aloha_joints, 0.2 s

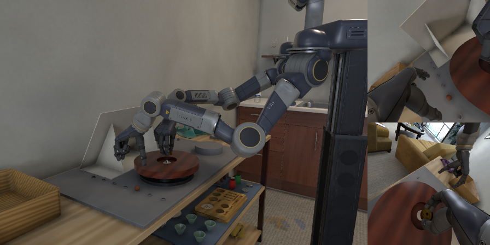R joints -3 62 -58 48 72 -64 -42, 565 109 116, -1 -1 -100, 20 98 -1, 25, tips 15 26 124, 23 66 125, 6 66 125, -10 43 56, -22 41 51. L joints 36 51 -38 64 42 -71 -21, 642 300 137, 0 0 -100, -95 32 0, 92, tips 15 7 124, 24 -101 126, 6 -101 125, -10 -40 66, -22 -39 60. Torso joints 651. Base. Camera 269 1132 455, 22 -96 -20, -97 -22 1
[0.633, 0.884, -0.655, 1.113, 0.737, -1.237, -0.365, 0.96, 0.015, 0.007, 0.124, 0.024, -0.101, 0.126, 0.006, -0.101, 0.125, -0.010, -0.040, 0.066, -0.022, -0.039, 0.060, -0.045, 1.087, -1.013, 0.835, 1.265, -1.110, -0.734, 0.26, 0.015, 0.026, 0.124, 0.023, 0.066, 0.125, 0.006, 0.066, 0.125, -0.010, 0.043, 0.056, -0.022, 0.041, 0.051, 0.651, 0.000, 0.000, 0.000]

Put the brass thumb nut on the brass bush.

[0.633, 0.884, -0.655, 1.114, 0.737, -1.238, -0.364, 0.97, 0.015, 0.007, 0.124, 0.024, -0.100, 0.126, 0.006, -0.101, 0.125, -0.010, -0.041, 0.066, -0.021, -0.039, 0.059, -0.088, 1.109, -0.992, 0.758, 1.302, -1.112, -0.821, 0.10, 0.015, 0.035, 0.123, 0.023, 0.062, 0.124, 0.006, 0.062, 0.124, -0.010, 0.043, 0.056, -0.022, 0.041, 0.052, 0.651, 0.000, 0.000, 0.000]
